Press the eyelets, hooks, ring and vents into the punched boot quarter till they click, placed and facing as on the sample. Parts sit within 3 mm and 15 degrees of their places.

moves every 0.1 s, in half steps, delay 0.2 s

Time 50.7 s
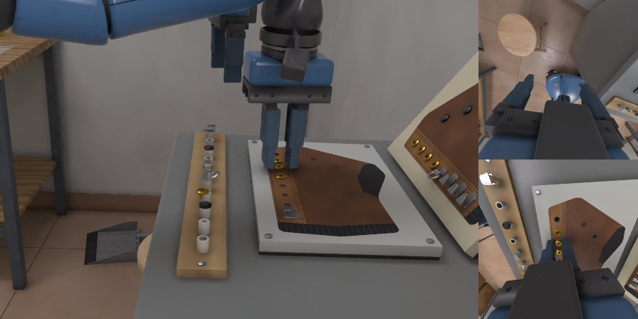C523 R513566403500600500599500516018e442514369 L495559482500600500525500403094e419513465

R493506498
R500512500
R500520500
R500524500
R499532498
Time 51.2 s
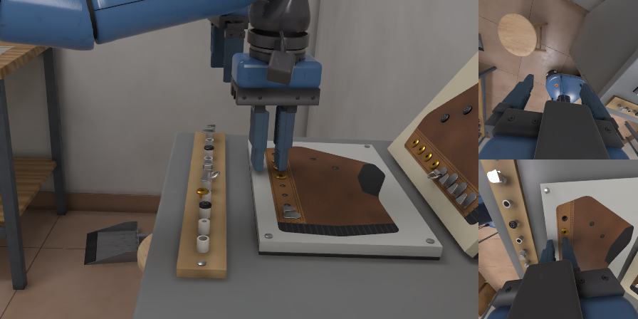C523 R511567403500600500599500516017e440515368 L495558482500600500525500403094e419513465

R500532500
hold
hold
hold
R500514500
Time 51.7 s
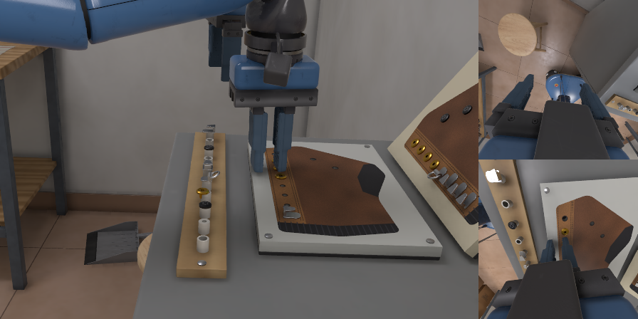C523 R511567403502600500599498516017e439515368 L494558482500600500525500403094e418513465

R500500500499500504500
R500494500
R503490501
R511492501
R518496502
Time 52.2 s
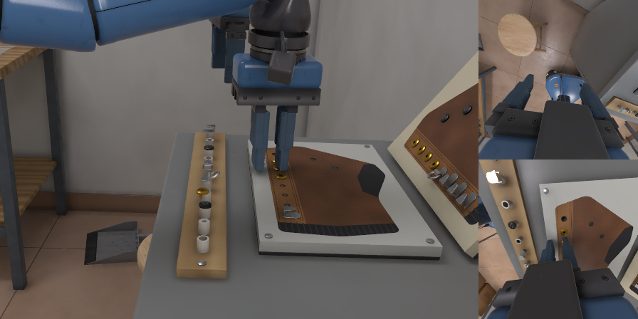C523 R512567403500600500599500516018e440515368 L496559483500600500525500403094e419514465

R516504503
R507510502
R502510499
hold
hold
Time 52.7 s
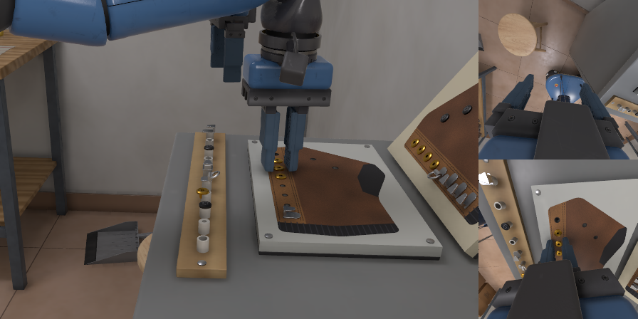C523 R514568403500600500599500516018e442513369 L495559482500600500525500403094e419513465

R498500501500500500482
hold
hold
hold
hold
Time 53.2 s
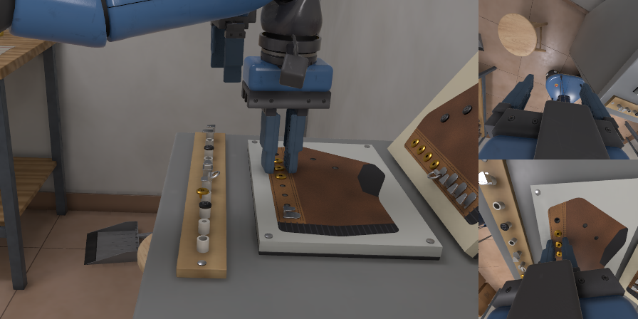C523 R514568403500600500599500516012e442513369 L495559482500600500525500403094e419513465

hold
hold
R500498500
R500496500
hold
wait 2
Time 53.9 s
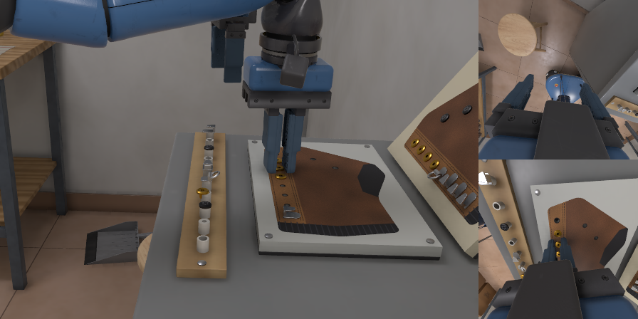C523 R514568403500600500599500516012e442513369 L495559482500600500525500403094e419513465

R500494500500500500510
R500494500500500500505
hold
hold
hold
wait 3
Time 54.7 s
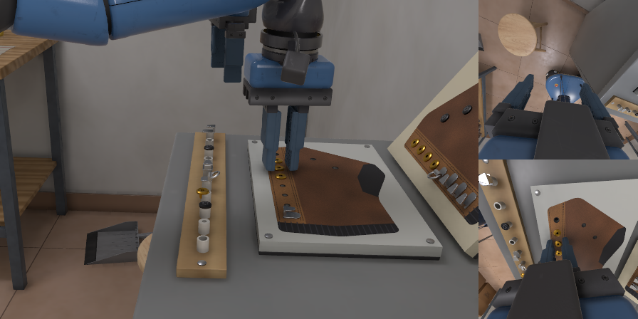C523 R514567403500600500599500516017e443513369 L495559482500600500525500403094e419513465

R500492500
R500476500
R495468497499488498507
R487474492500466500500
R475484483500444500500
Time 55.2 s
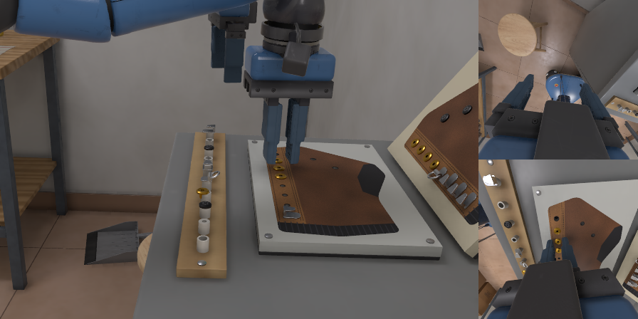C523 R514563403500600500598500519017e442513369 L495559482500600500525500403094e419513465

R462494475500426500500
R453500467500414500500
R447500463500406500500
R447500463500406500500
R451500466500410500500
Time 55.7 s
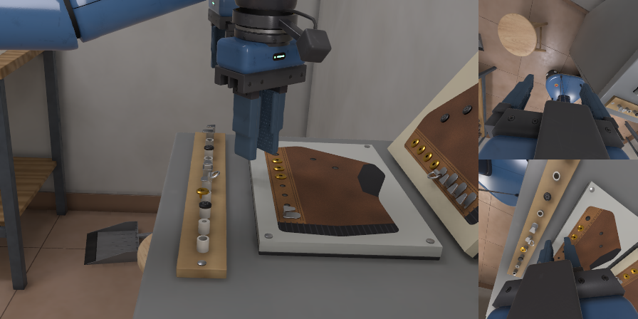C523 R504561396500600500562500579024e432518364 L495559482500600500525500403094e419513465

R459500474498420501500
R471500482498432501500
R484500489500454500500
R494500496500480500500
hold
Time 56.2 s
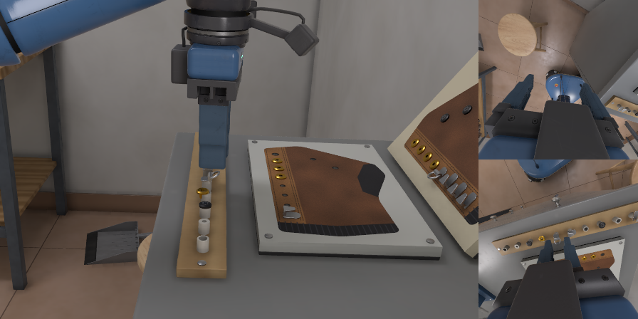C523 R494561390500600500499500600024e423522359 L495559482500600500525500403094e419513465

R500500500
hold
hold
R500512500
R500522500
R498520501
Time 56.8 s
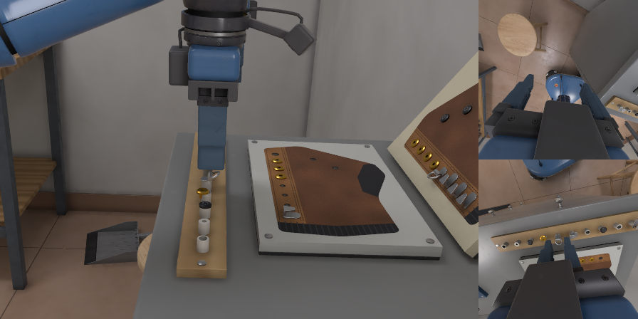C523 R494562390500600500497500600024e423522359 L495559482500600500525500403094e419513465

R498514501
R500508500
R500502500500500500476
hold
hold
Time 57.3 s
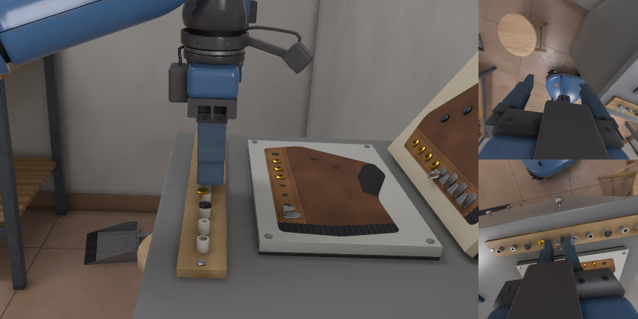C523 R494566390500600500497500600024e422522359 L495559482500600500525500403094e419513465

hold
R500498500
R500484500
R500472500500504500500
R504474499500520500500
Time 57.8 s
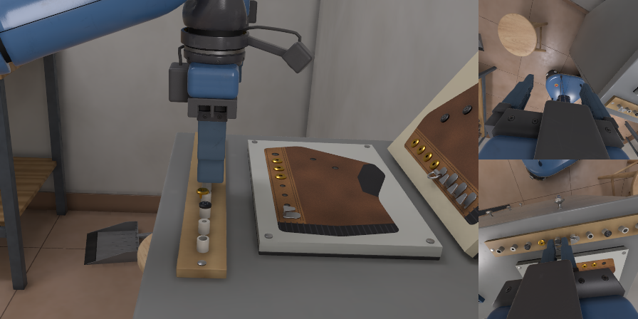C523 R494564390500600500497500600014e422522359 L495559482500600500525500403094e419513465

R506484500501538502500
R513492502500556500500
R518498502500568500500
R522500501500576500500
R526500502500584500500
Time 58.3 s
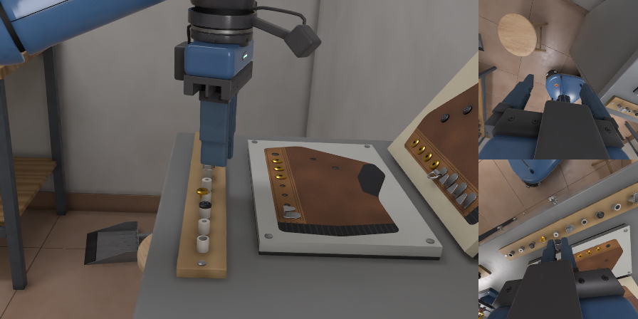C523 R497560390500600500537500593014e425521360 L495559482500600500525500403094e419513465

R528498503500594500500
R528500503500600500500
R528500501500602500500
R528498501500606500500
R526498502500608500500
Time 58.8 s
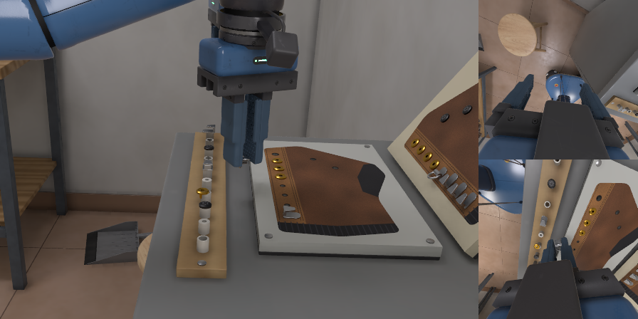C523 R504561391500600500595500530014e432519362 L495559482500600500525500403094e419513465

R524500502500606500500
R522500503500604500500
R520498502500600500500
R515498501500596500500
R513498502500590500500
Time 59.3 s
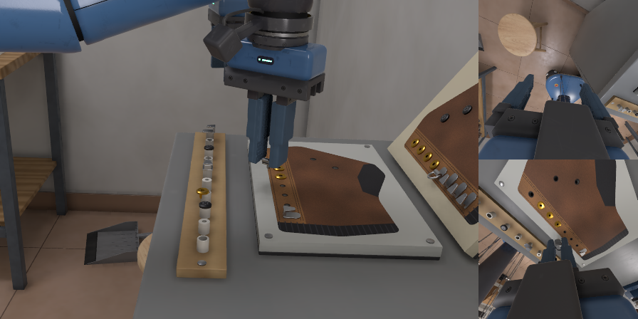C523 R511561391500600500577500437014e437517363 L495559482500600500525500403094e419513465

R511500501500582500500
R508500499500574500500
R504504501500562500500
R503510501500548500500
R502510499500526500500
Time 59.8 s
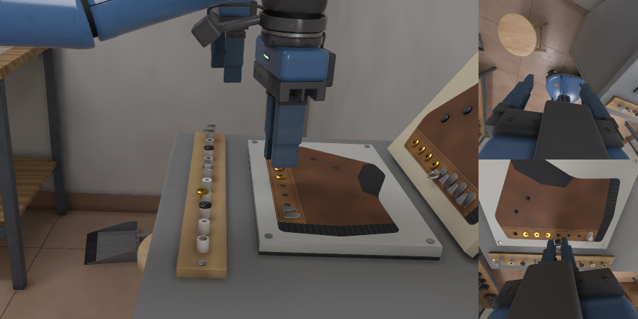C523 R514561391500600500515500401014e440516364 L495559482500600500525500403094e419513465

R502506499500508500500
R500502500
hold
hold
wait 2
R498508501
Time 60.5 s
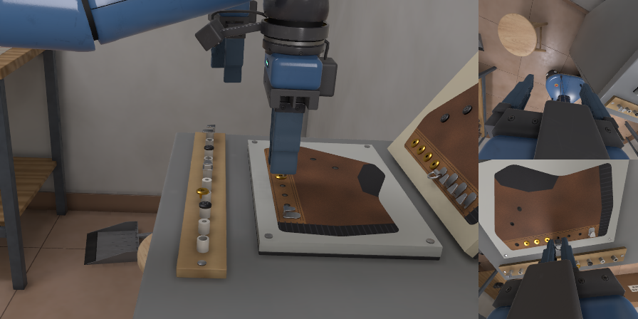C523 R514562391500600500503500400014e440515364 L495559482500600500525500403094e419513465

R498516501
R500516500
R500512500
R499510498
R499508498499500498510
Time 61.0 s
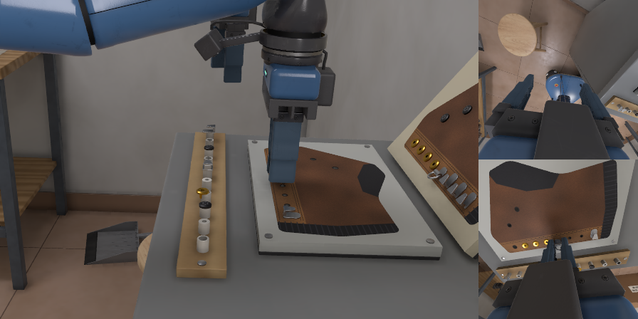C523 R514566391500600500503500400014e440516364 L495559482500600500525500403094e419513465

R500504500499500498503
R500498500
R500488500
R503478497
R517484488
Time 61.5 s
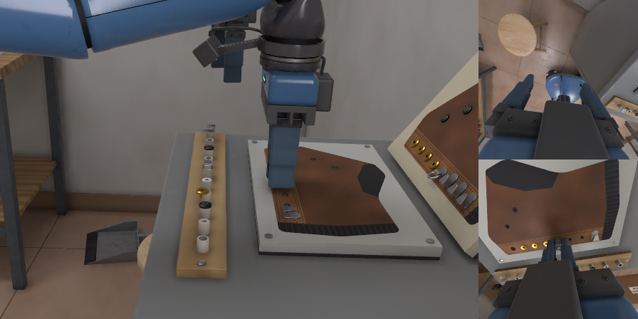C523 R514566391500600500503500400017e439516364 L495559482500600500525500403094e419513465

R531496479
R522512484
R508524493
R499526498
R498522501
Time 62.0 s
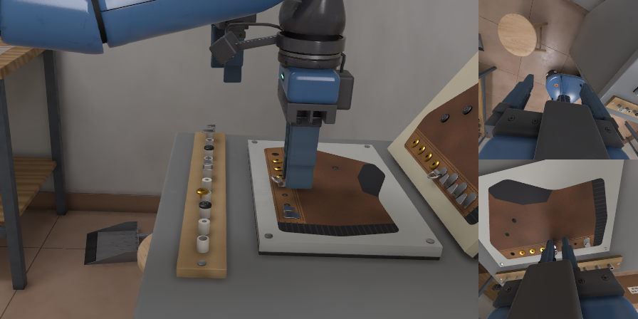C523 R518567388500600500503500400017e442514363 L495559482500600500525500403094e419513465

R498526501
R498532501
hold
R497532499
hold
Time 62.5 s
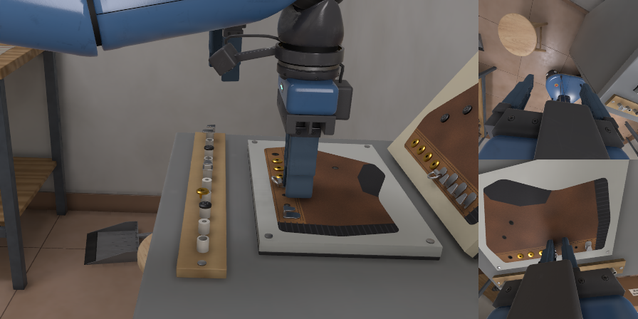C523 R518568388501600501503501400017e443514363 L494558482500600500525500403094e419513465

hold
R497514499
R498498501498502501504
R498484501
R497472503
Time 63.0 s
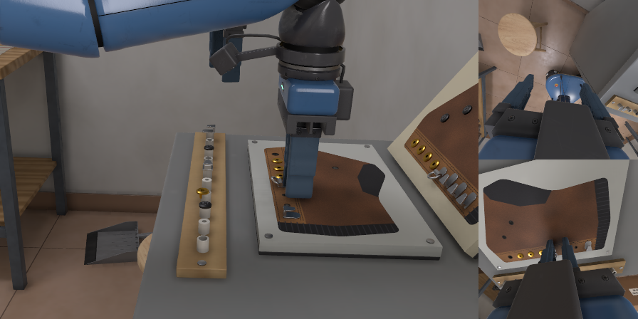C523 R518568388500600501503501400017e443514363 L495559482500600500525500403094e418514465

R479478513
R465492522
R473510515
R491522505
R500518500
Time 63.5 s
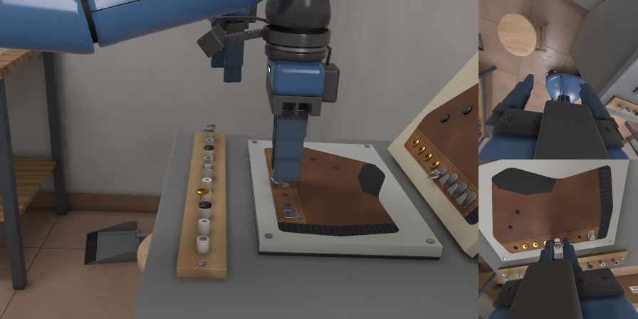C523 R514565391500600500503500400021e439516364 L495558482500600500525500403094e419513465

R502508499
hold
hold
R500498500500500500479
hold
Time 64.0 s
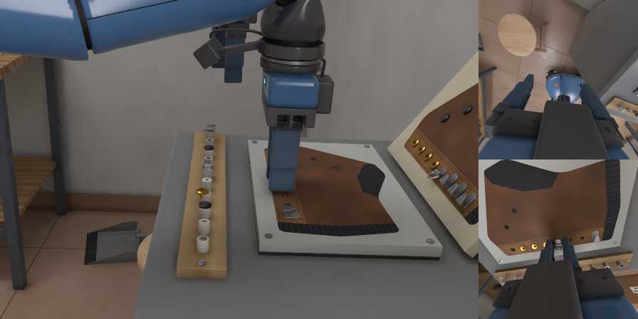C523 R514567391500600500503500400021e439516364 L496559482500600500525500403094e419513465

R500500500
hold
hold
hold
hold
R500498500
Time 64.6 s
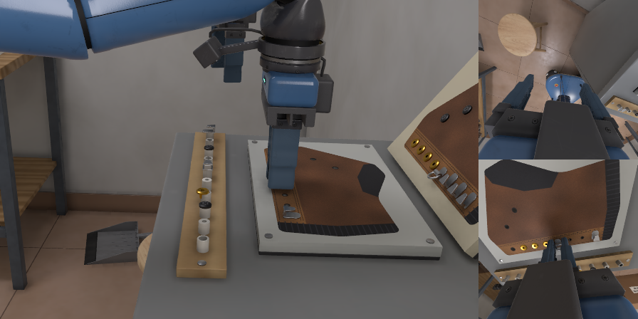C523 R514567391500600500503500400014e439516364 L495559482500600500525500403094e419513465

R500496500
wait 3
R500496500500500500510
R500496500500500500503
R500488500
R500476500
R489470504500500500506
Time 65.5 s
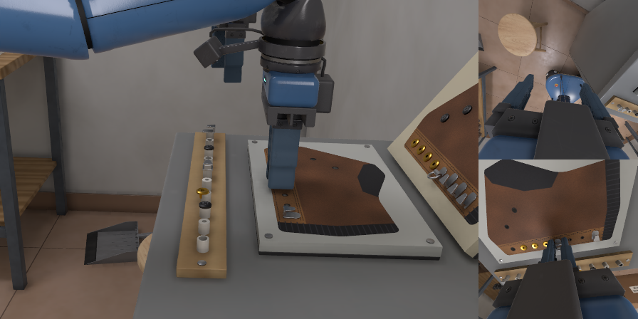C523 R514567391500600500503500400014e439516364 L495559482500600500525500403094e419513465

R465478508
R442486515
R421494522
R419500523
R432502519
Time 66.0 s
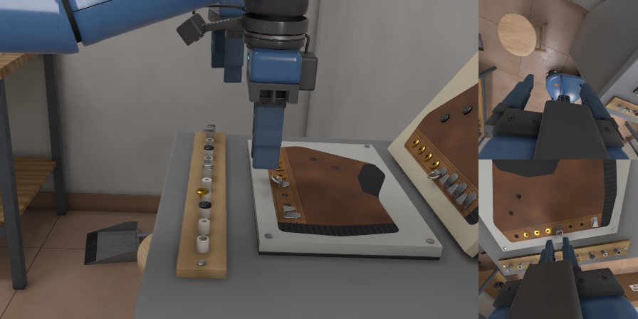C523 R505561394500600500503500400020e431519363 L495559482500600500525500403094e419513465

R457500510
R482500504
R498502501500500500500
hold
hold
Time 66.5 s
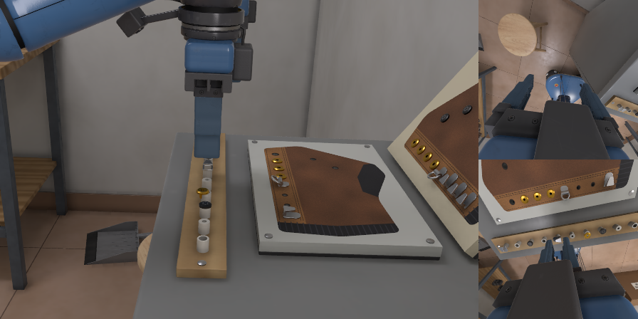C523 R492561398500600500503500400020e424521361 L495559482500600500525500403094e419513465

hold
hold
R500510500
R500520500
R500520500
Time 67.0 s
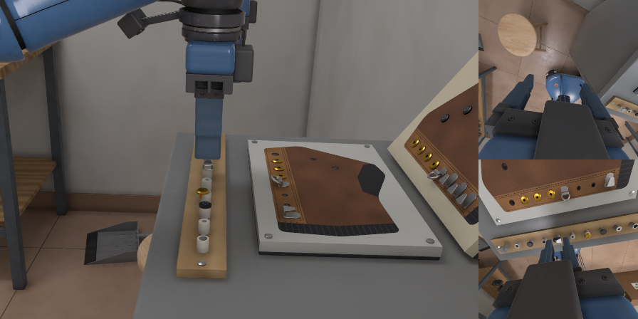C523 R493562398500600500503500400020e424521361 L495559482500600500525500403094e419513465

R500514500
R500508500
R498502501500500500479
R498500501
hold
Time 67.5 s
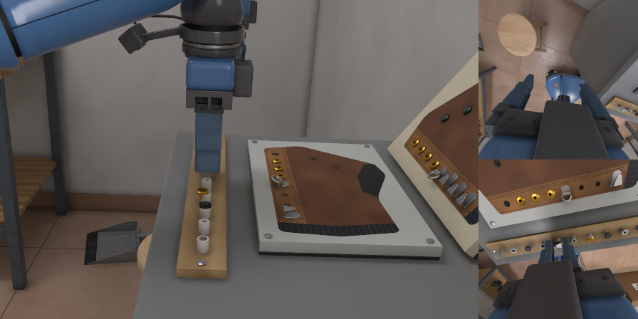C523 R493566398500600500503500400020e423521361 L495559482500600500525500403094e419513465

hold
hold
hold
R500496500
R500484500
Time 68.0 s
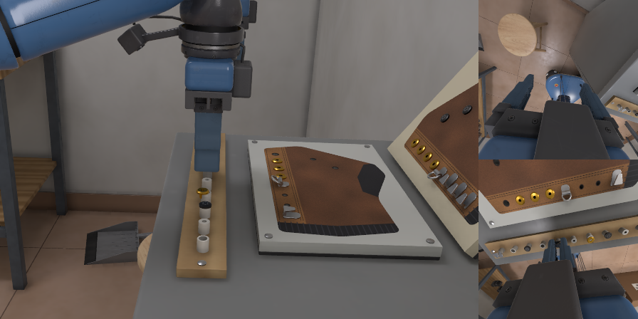C523 R493566398500600500503500400011e423521361 L495559482500600500525500403094e419513465

R502472499500504500500
R511474494500524500500
R523482486500550500500
R539492478500572500500
R552498472500588500500
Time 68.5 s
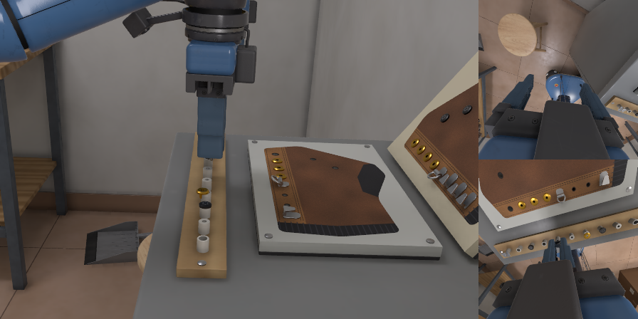C523 R495561396500600500484500401011e426521362 L495559482500600500525500403094e419513465

R556500471500598500500
R556500471500602500500
R548498473500602500500
R541498478499596498500
R530504483499580498500
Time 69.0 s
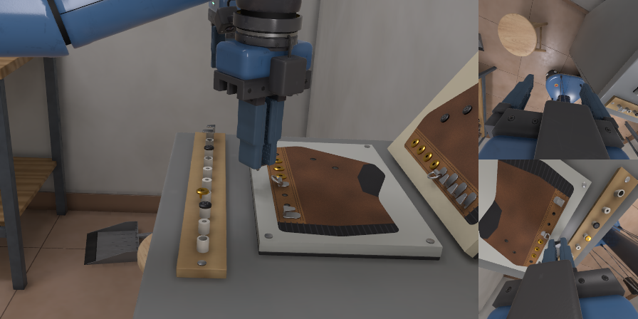C523 R509561388499600500412499452011e436517362 L495559482500600500525500403094e419513465

R521510487500562500500
R512510492500534500500
R506508498
hold
hold
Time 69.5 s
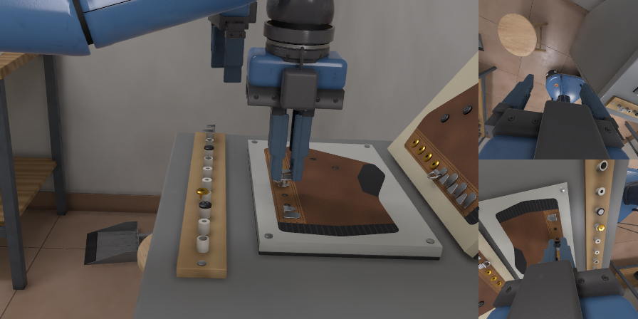C523 R515563385500600500400500497011e439516362 L495559482500600500525500403094e419513465

hold
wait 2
R498508501
R498516501
R498516501
R500512500
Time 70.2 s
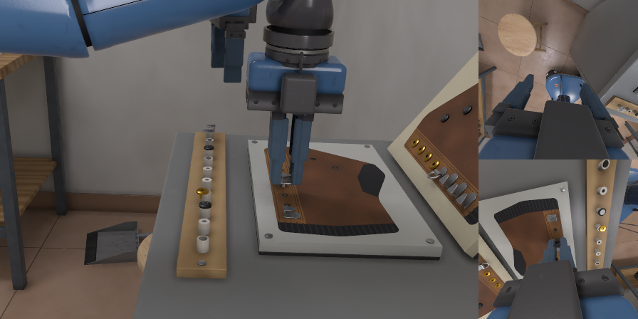C523 R514564386500600500400500497011e439516362 L495559482500600500525500403094e419513465

R500512500
R500514500
R497518499
R497522499
R497528499
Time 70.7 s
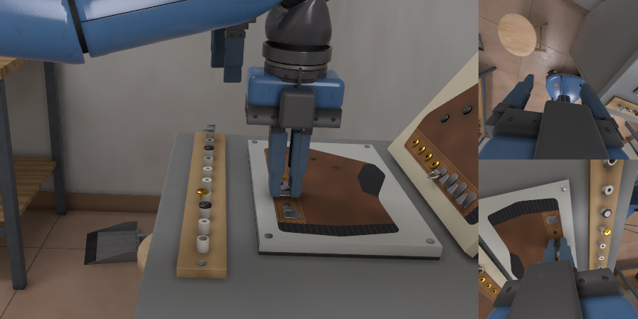C523 R515567386500600500400500497011e439516362 L495558482500600500525500403094e419513465

R497532499
hold
R497528499
R497516499
R497504499
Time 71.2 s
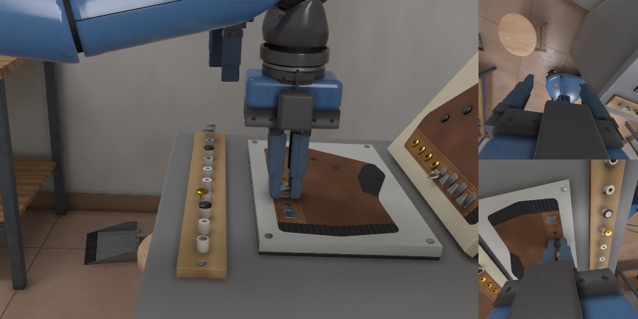C523 R515568386501600500400501497011e439516362 L495558482500600500525500403094e419513465

R497498499
R497494499
hold
hold
hold
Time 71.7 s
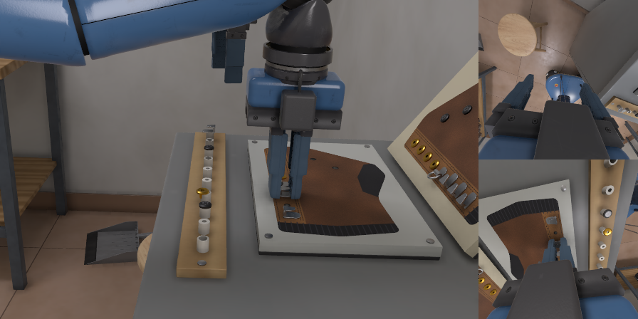C523 R515568386500600500400500497011e439517362 L496559482500600500525500403094e419514465

hold
R498494501500502500510
R498494501500502500507
hold
R497496499
R499496498
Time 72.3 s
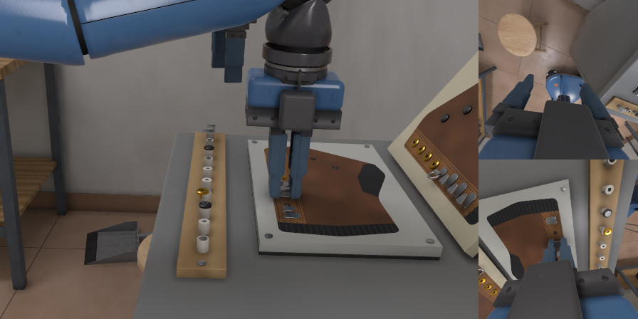C523 R515567386500600500400500498021e439516362 L496559482500600500525500403094e419513465

R500486500
R499476503500500500503
R494474513
R486480526
R474488549
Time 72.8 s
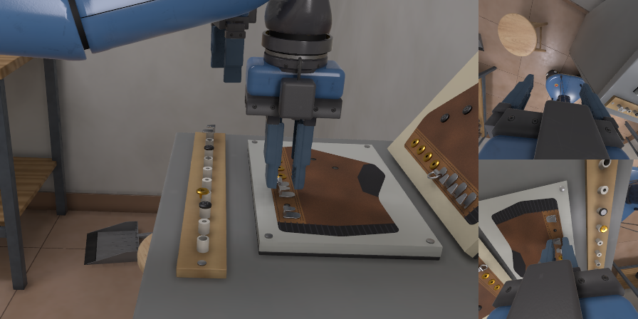C523 R514563386500600500400500498018e439516362 L495559482500600500525500403094e419513465

R463496567
R454500583
R451500592
R450500597
R450500595
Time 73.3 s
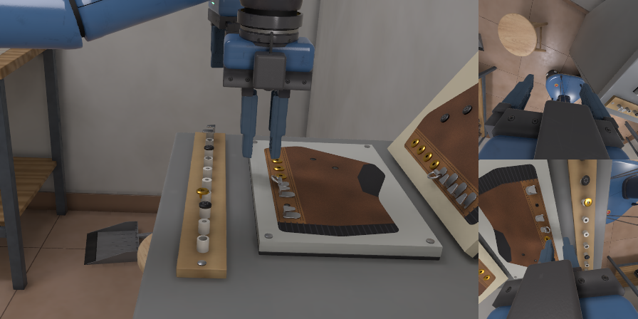C523 R505561403500600500400500498021e435517368 L495559482500600500525500403094e419513465

R453500585
R460500575
R472500554
R482500535
R491500516
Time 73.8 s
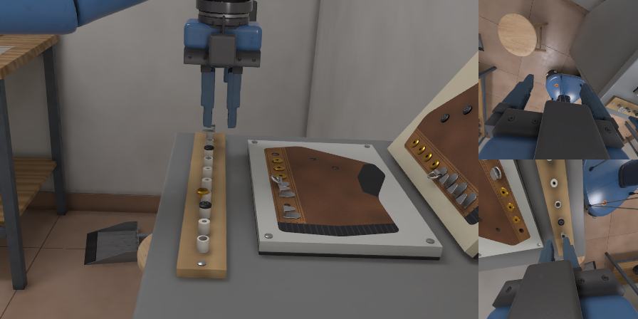C523 R493561427500600500400500498021e433515376 L495559482500600500525500403094e419513465

R497500503
hold
hold
hold
hold
